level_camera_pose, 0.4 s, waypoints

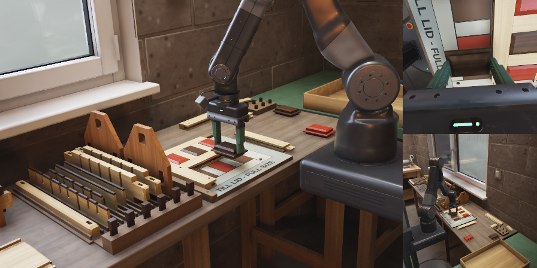R 47 486 1215, 0 100 0, -71 0 71, 71. Base. Camera 1359, -2 35 94, 100 6 0
R512622554500600500429500571071 B500500500

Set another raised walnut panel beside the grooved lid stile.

R498622539500600500429500571061
